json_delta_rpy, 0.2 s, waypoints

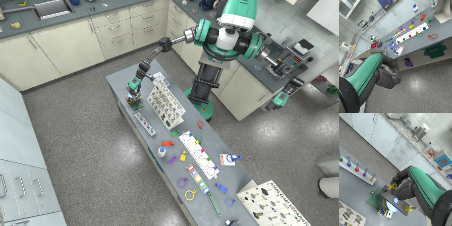R 609 -551 215, 5 2 -100, 86 -50 4, 8, tips 16 35 124, 25 57 126, 6 58 125, -10 43 56, -22 41 51. L 468 401 321, 0 0 -100, -92 39 0, 18, tips 15 -31 124, 23 -64 125, 6 -63 125, -10 -40 66, -22 -39 59. Base. Camera 1215 -227 1214, -46 -3 -88, -27 96 10

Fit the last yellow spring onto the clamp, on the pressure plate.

{"right": {"position": {"x": 0.2, "y": 0.0, "z": -6.4}, "grip": 0.00, "thumb": {"thumb_x": 2.5, "thumb_y": 17.2, "thumb_z": -6.1}, "index": {"index_x": -2.7, "index_y": -9.5, "index_z": -3.1}, "middle": {"middle_x": -0.1, "middle_y": -7.7, "middle_z": -3.7}, "ring": {"ring_x": -0.2, "ring_y": -0.2, "ring_z": -0.1}, "little": {"little_x": 0.6, "little_y": -0.5, "little_z": 0.4}}, "left": {"position": {"x": -0.2, "y": 0.1, "z": 0.0}, "thumb": {"thumb_x": 0.0, "thumb_y": 0.7, "thumb_z": 0.0}, "index": {"index_x": 0.4, "index_y": -0.3, "index_z": 0.0}, "middle": {"middle_x": 0.0, "middle_y": 0.1, "middle_z": 0.0}, "ring": {"ring_x": 0.0, "ring_y": -0.1, "ring_z": -0.2}, "little": {"little_x": 0.5, "little_y": -0.3, "little_z": 0.1}}, "base": {"forward": 0.0, "left": -0.1, "turn_left": 0.0}}
